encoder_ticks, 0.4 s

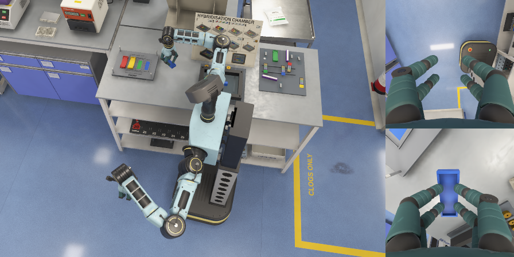R joints 65 95 -61 103 -87 94 -46, 384 -494 112, 0 0 -100, -58 -81 0, 16, tips 19 -18 131, 19 14 132, -19 14 132, -19 -17 131. L joints 117 94 -100 127 -81 105 -56, 338 369 162, 0 0 -100, 0 -100 0, 38, tips 19 27 131, 19 -27 131, -19 -27 131, -19 27 131. Torso joints 663. Base. Camera -30 776 1660, 9 -47 -88, -97 -24 3
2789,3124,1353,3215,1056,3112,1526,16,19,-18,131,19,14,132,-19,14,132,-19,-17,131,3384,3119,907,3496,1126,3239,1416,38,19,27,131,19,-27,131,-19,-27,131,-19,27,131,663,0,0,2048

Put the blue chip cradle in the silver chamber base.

2793,3055,1367,3150,1026,3137,1541,1,19,-11,129,19,5,128,-19,5,128,-19,-7,128,3383,3118,906,3495,1126,3239,1415,37,19,27,131,19,-27,131,-19,-27,131,-19,28,131,663,0,0,2048
